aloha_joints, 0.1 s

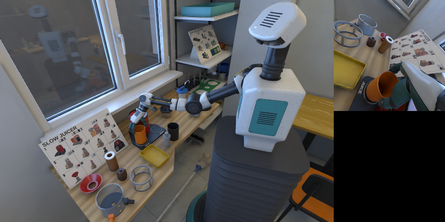R joints 53 -5 44 27 -74 -56, 648 -92 128, -1 1 -100, 55 83 0, 75, tips 15 2 124, 24 91 126, 6 92 125, -10 43 56, -22 42 51. Torso joints 399. Base. Camera 146 667 884, 30 -77 -57, -94 -33 -5
[0.918, -0.083, 0.774, 0.477, -1.299, -0.969, 0.78, 0.015, 0.002, 0.124, 0.024, 0.091, 0.126, 0.006, 0.092, 0.125, -0.010, 0.043, 0.056, -0.022, 0.042, 0.051, 0.399, 0.000, 0.000, 0.000]

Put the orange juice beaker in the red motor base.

[0.914, -0.078, 0.744, 0.492, -1.264, -0.992, 0.63, 0.015, 0.015, 0.125, 0.023, 0.085, 0.125, 0.006, 0.087, 0.125, -0.010, 0.043, 0.055, -0.021, 0.042, 0.051, 0.399, 0.000, 0.000, 0.001]
